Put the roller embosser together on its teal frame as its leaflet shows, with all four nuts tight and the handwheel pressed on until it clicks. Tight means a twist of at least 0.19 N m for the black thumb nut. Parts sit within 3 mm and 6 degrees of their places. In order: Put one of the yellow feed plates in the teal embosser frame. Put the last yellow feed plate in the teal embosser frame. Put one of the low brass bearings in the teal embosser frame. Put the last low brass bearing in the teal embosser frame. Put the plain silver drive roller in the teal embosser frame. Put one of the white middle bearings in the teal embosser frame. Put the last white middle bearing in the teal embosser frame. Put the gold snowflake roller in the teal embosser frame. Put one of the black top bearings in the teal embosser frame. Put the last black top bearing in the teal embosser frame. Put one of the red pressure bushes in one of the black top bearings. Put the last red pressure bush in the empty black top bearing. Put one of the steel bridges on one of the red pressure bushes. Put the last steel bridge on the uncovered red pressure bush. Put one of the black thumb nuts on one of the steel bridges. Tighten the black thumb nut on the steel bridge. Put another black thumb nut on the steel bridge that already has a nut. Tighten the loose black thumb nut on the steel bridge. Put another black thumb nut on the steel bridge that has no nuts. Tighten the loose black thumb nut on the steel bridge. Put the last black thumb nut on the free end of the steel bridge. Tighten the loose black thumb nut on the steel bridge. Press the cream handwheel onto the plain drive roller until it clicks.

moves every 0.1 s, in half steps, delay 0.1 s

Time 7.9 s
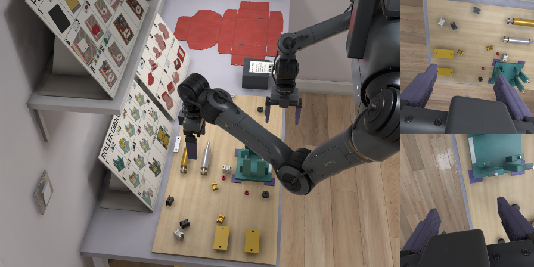C545 R563835600498599486401500513094e631742630 L489793528500600500525500597094e558760473

R500500500500500500460 L540608452500534500500
R500500500500500500460 L548600443502534501500
R500500500500500500474 L552594434502532501500
L559584427500532500500
L563576422500534500500
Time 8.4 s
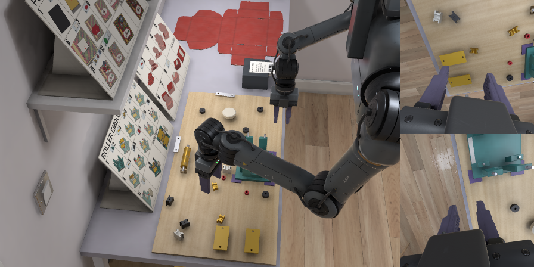C545 R563835600498599486401500513027e631742630 L500822514500600500555500584058e574769461

L567570417500534500500
L571564416500534500500
L572556414500534500500
L572550411500532500500e582496446
L574546408500532500500
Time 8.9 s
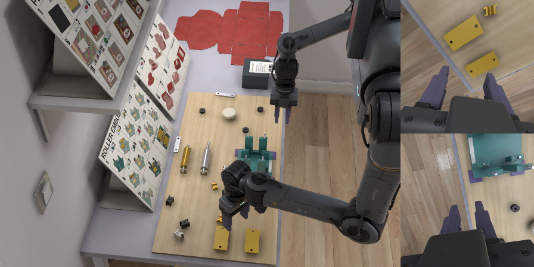C545 R563835600498599486401500513027e631742630 L519841491500600500579500562058e595772445

L577542408500534500500
L576536407500534500500
L577532405498534499500
L578528404498532499500
L577524402500532500500
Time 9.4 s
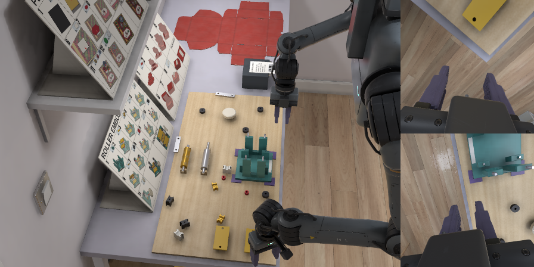C545 R563835600498599486401500513027e631742630 L540852466500600500594500533058e616767429

L578520404500534500500
L578516404500534500500e549452432
L573512410500530500500
L566508422500526500500
L550504437500522500500
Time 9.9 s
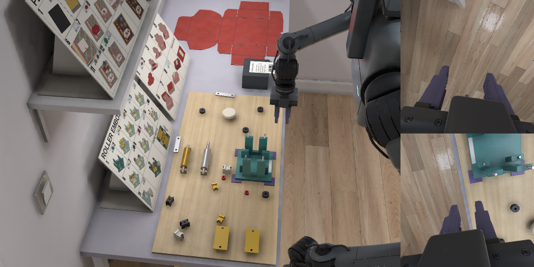C545 R563835600498599486401500513027e631742630 L561857439500600500600500503058e630755411

L537502453500516500500
L521500475500508500500
hold
hold
hold
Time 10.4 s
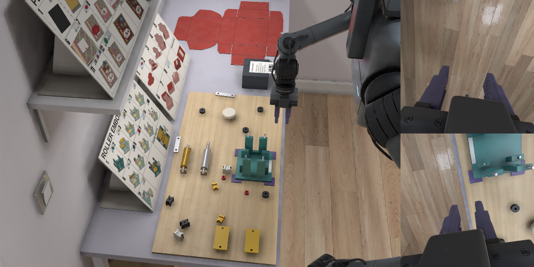C545 R563835600498599486401500513027e631742630 L569857429500600500600500490058e634748402

hold
B504495500
B510487500
B518478500
B524469500
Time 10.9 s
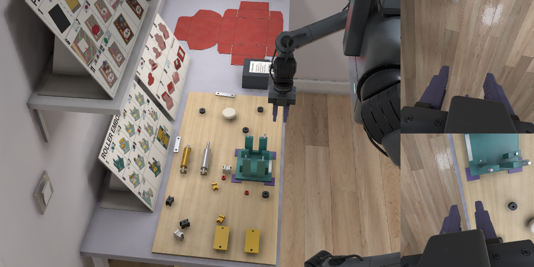C545 R560836604498599486401500513027e630742633 L567857432500600500600500490058e632748405

B530462500
B535456500
B538453500
B539450499
B540450499
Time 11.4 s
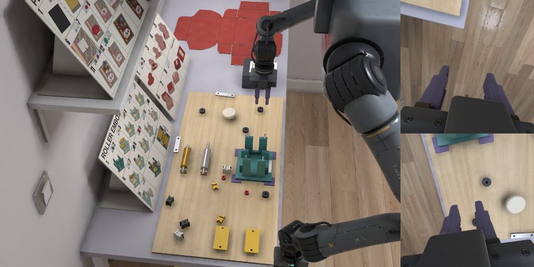C545 R545835629498599486401500513027e616742656 L552857458500600500600500490058e618748428

B539451500
B537453500
B533458500
B529464500
B523471500
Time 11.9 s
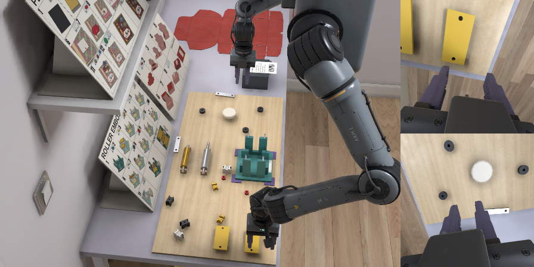C545 R529835658498599486401500513027e599742685 L535857487500600500600500490058e601748457

B516479500
B509488500
hold
hold
hold
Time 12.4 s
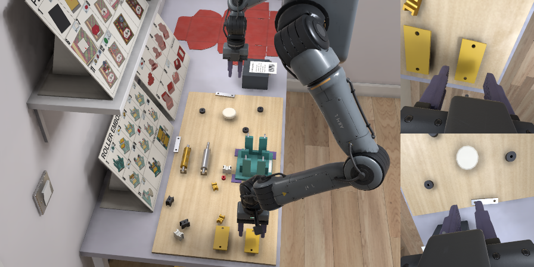C545 R524835666498599486401500513027e592742696 L530857495500600500600500490058e594748468

hold
hold
hold
L500510503500502500500
L502518504500504500500
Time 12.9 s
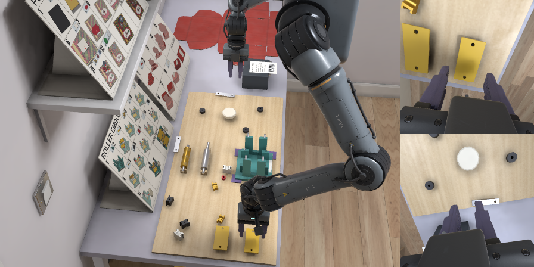C545 R524835666498599486401500513027e592742696 L530857495500600500599500490058e595748468

L501522506500504500500
L501522506500504500500
L499522504
L502526501500502500500
L500528500
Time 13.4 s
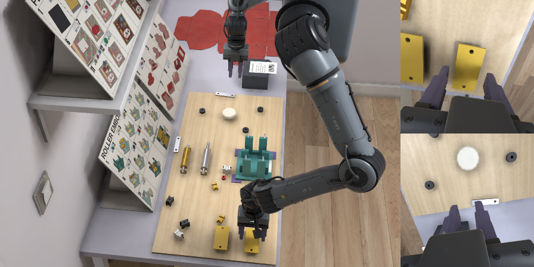C545 R524835666498599486401500513027e592742696 L530864496500600500599500487058e592750468

L500526500
L500520500
L500514500
hold
hold
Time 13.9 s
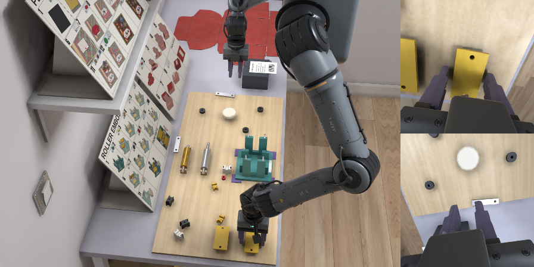C545 R524835666498599486401500513027e592742696 L530869496500600500599500486058e589752469

L500500500
hold
L500500500500500500460
L500500500500500500460
L500500500500500500460
hold
L500500500500500500460
L500500500500500500490
L502496501500500500490
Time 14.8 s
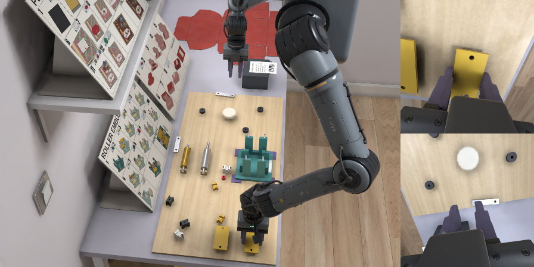C545 R524835666498599486401500513027e592742696 L530869496500600500599500486044e589752469

L502476510500500500490
L504454524
L509440555
L518436585e530492514
L521436603
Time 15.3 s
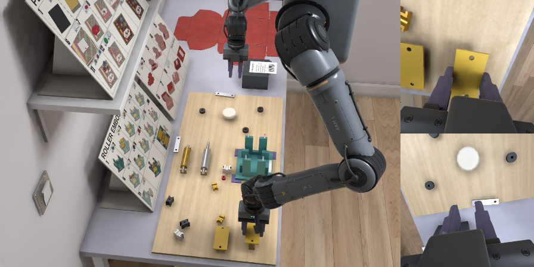C545 R524836666498599486401500513027e592742696 L532861502500600500599500486044e593750469

L520440610
L519444612
L520448616
L522450614
L523452616
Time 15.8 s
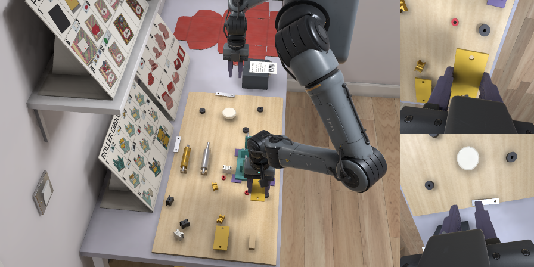C545 R524835666498599486401500513027e592742696 L537844532500600500599500486044e589751469

L525456617501500498500
L527460617
L527466617
L526476613
L519498589
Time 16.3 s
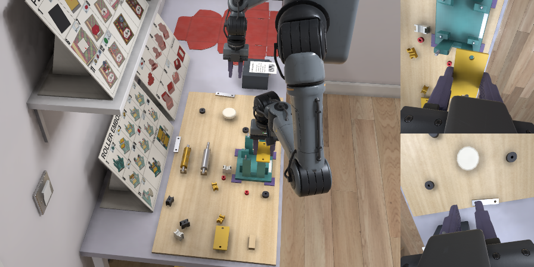C545 R524835666498599486401500513027e592742696 L544833563500600500599500487044e560764476

L514518558
L507532526
L504534508500500500500
L502520501
L500506500
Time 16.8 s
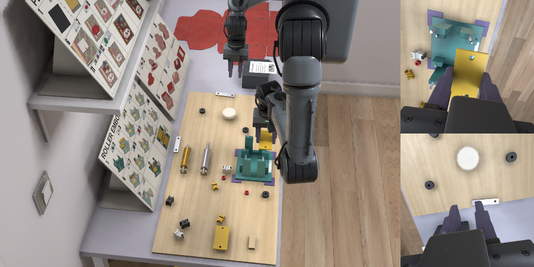C545 R524835666498599486401500513027e592742696 L547837577500600500599500487044e558769489

hold
hold
hold
L501522498
L504546498
L506560499
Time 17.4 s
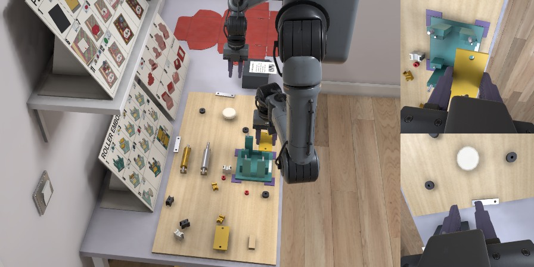C545 R524835666498599486401500513027e592742696 L547840577500600500599500487044e559769490

L503562500
L500554500
L498540499
L500522500
hold
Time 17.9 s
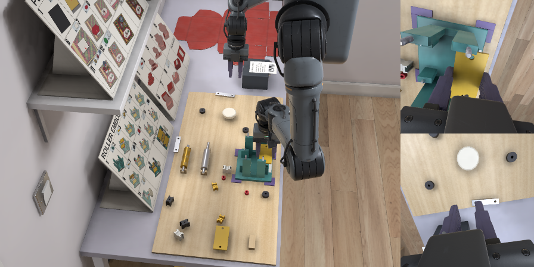C545 R524835666498599486401500513027e592742696 L547855577500600500599500486044e562770494

hold
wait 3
L500502500
L501504498
L501508498
L500510500
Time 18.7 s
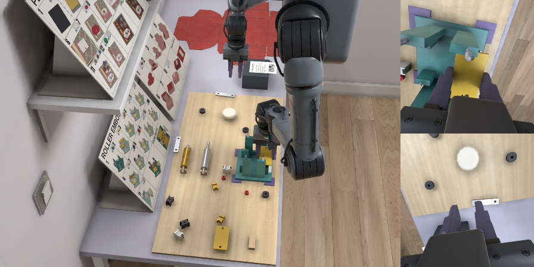C545 R524835666498599486401500513027e592742696 L547856577500600500599500486044e563770494

L499510502
L500510500
L500510500
L500508500
L500504500
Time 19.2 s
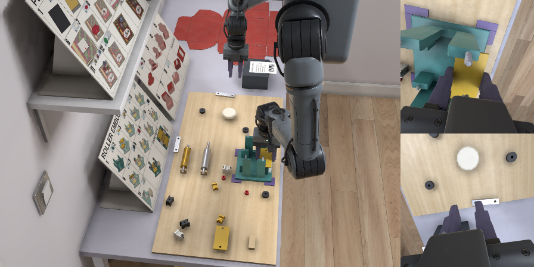C545 R524835666498599486401500513027e592742696 L547859577500600500599500487044e563770495

hold
hold
L500500500500502500514
L500500500500502500510
hold
hold
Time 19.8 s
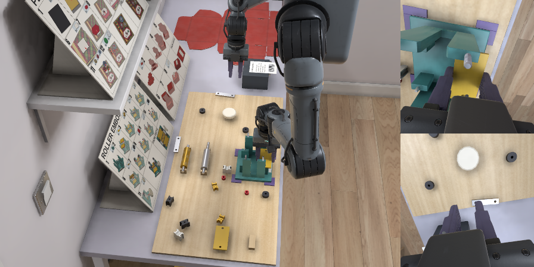C545 R524835666498599486401500513027e592742696 L547860577500600500599500486044e563770495

hold
hold
hold
hold
L500474500500498500504
L498446496
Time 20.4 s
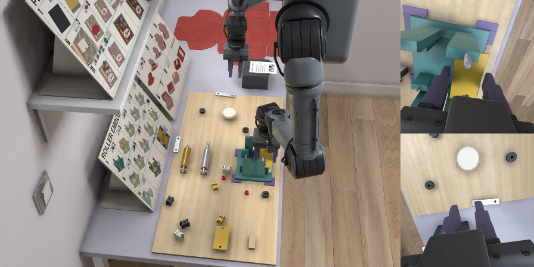C545 R524835666498599486401500513027e592742696 L547859577500600500599500486054e563770495

L490424481
L478414461
L464424434
L452444411
L446468400500498500500
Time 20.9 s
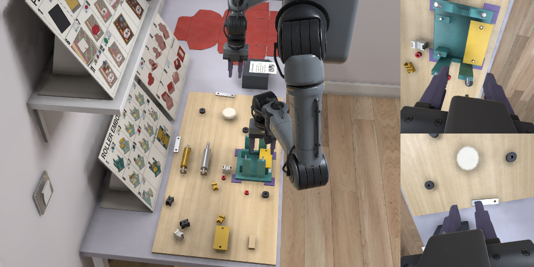C545 R524835666498599486401500513027e592742696 L541839566500600500599500486058e563767483

L442486394
L441500393
L439510392
L441522390499498502500
L442528389
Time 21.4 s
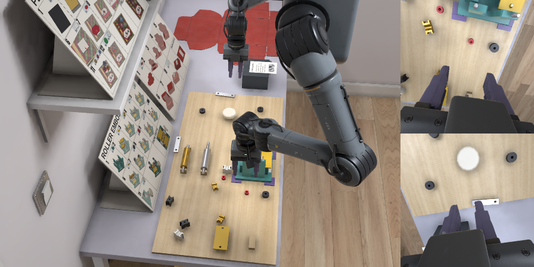C545 R524835666498599486401500513027e592742696 L525837538501600501599500487058e590758480

L443536390e532510602
L445542394
L450550401500498500500
L452556408
L464558428
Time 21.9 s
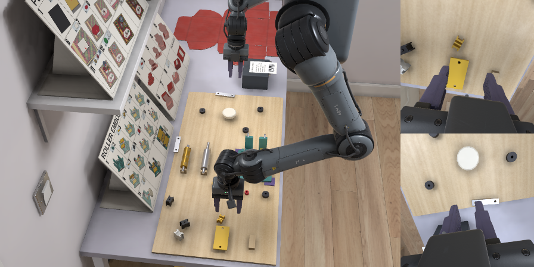C545 R524835666498599486401500513027e592742696 L510849509500600501599500489058e595761505

L474556447497498500500
L486546470
L493534489
L498518499
hold
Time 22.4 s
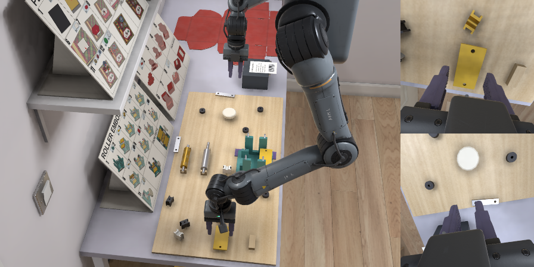C545 R524835666498599486401500513027e592742696 L505861500501600500599499489058e585766502

hold
hold
L503514500502504501500
L506528499502506501500
L504532498500504500500
L501528498
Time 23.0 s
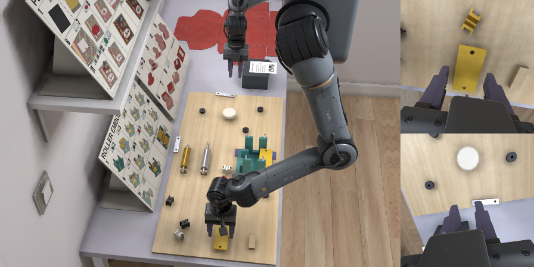C545 R524835666498599486401500513027e592742696 L506864499500600500599500487058e584766501

L500520500
L499512502
L500506500
L500502500
hold
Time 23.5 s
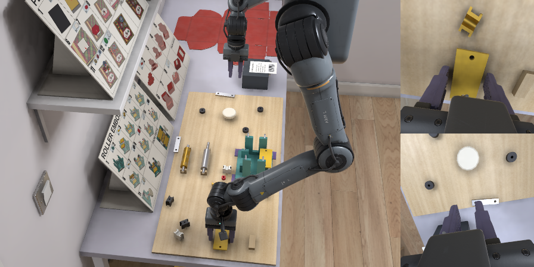C545 R524835666498599486401500513027e592742696 L506869499500600500599500487058e582767499

hold
L500500500500500500460
L500500500500500500460
L500500500500500500460
hold
L500500500500500500460
L500500500500500500460
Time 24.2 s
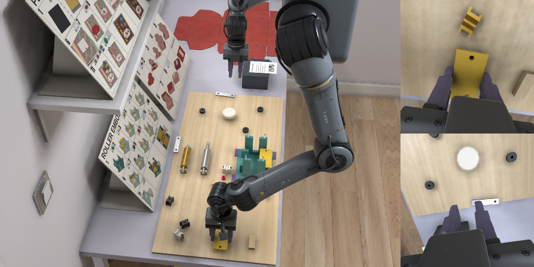C545 R524835666498599486401500513027e592742696 L506869499500600500599500487044e582767499

L500496500500500500490
L500474500500500500490
L502446501500500500490e527494517
L504418514e538490532
L508400530e543486542
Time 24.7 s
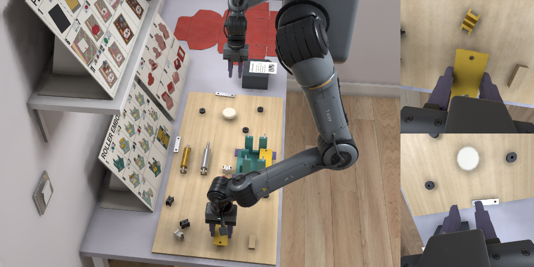C545 R524836666498599486401500513027e592742696 L506861500500600500599500487044e585766501

L513398553e546482538
L519404571
L523412585
L525420591
L526428597
